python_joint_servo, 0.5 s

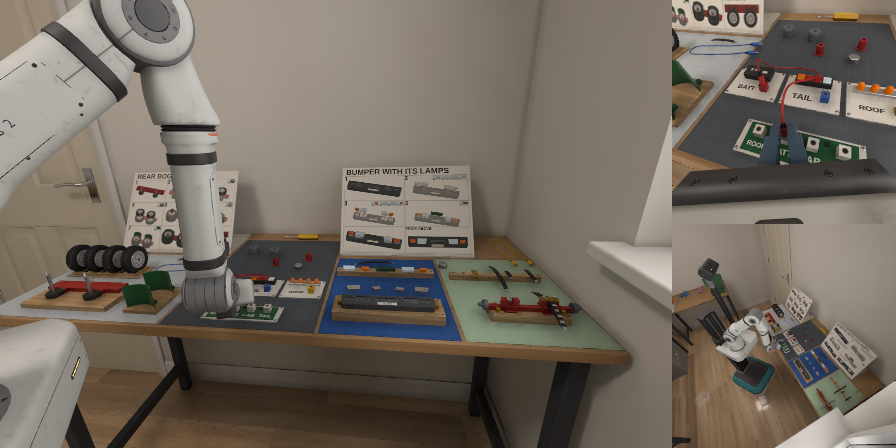R joints -14 45 138 122 57 -3, 424 257 43, 22 79 -57, 96 -26 0, 9. Torso joints 519. Base. Camera 366 -408 425, 42 85 -32, 89 -46 -4
arm.servo_j([-0.252, 0.788, 2.411, 2.124, 0.989, -0.060])
arm.gripper.move(0.009)
torso.move(0.519)
base.move(0.000, 0.000, 0.000)

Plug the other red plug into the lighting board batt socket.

arm.servo_j([-0.255, 0.815, 2.400, 2.136, 0.988, -0.075])
arm.gripper.move(0.000)
